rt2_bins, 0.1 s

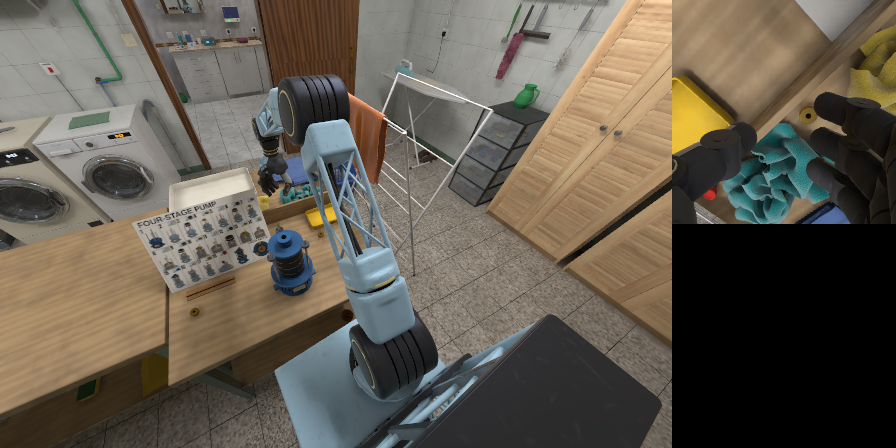R 834 -29 989, -4 3 -100, 79 61 -1, 42, tips 0 -34 176, 30 32 178, 0 31 178, -30 31 178. Base. Camera 8 162 1631, 58 -35 -73, -51 -86 0

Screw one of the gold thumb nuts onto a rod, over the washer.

0 137 127 120 129 128 143 184 128 128 128 128 128 128 128 128 128 128 128 128 128 128 128
